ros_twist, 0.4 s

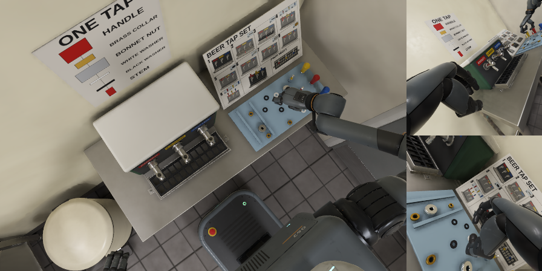R 386 -430 903, 13 -6 -99, 92 38 9, 12, tips 18 26 107, 26 64 108, 6 44 74, -13 40 66. L 330 371 977, 37 -39 -84, -61 59 -54, 22, tips 17 -27 123, 25 -66 124, 6 -66 125, -14 -66 121. Base. Camera 316 44 2107, 15 -13 -98, -65 -76 0

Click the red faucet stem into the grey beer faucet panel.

right_twist: {linear: {x: 0.013, y: -0.218, z: 0.008}, angular: {x: 0.16, y: 0.20, z: -0.53}}
right_gripper: {position: 0.012}
right_thumb: {thumb_x: 0.000, thumb_y: 0.000, thumb_z: 0.000}
right_index: {index_x: -0.001, index_y: 0.005, index_z: 0.000}
right_middle: {middle_x: 0.000, middle_y: 0.000, middle_z: 0.003}
right_ring: {ring_x: 0.000, ring_y: 0.000, ring_z: 0.003}
left_twist: {linear: {x: 0.000, y: 0.000, z: 0.000}, angular: {x: 0.00, y: 0.00, z: 0.00}}
left_gripper: {position: 0.022}
left_thumb: {thumb_x: 0.000, thumb_y: 0.000, thumb_z: 0.000}
left_index: {index_x: 0.000, index_y: 0.000, index_z: 0.000}
left_middle: {middle_x: 0.000, middle_y: 0.000, middle_z: 0.000}
left_ring: {ring_x: 0.000, ring_y: 0.000, ring_z: 0.000}
cmd_vel: {linear: {x: 0.000, y: 0.000}, angular: {z: 0.000}}
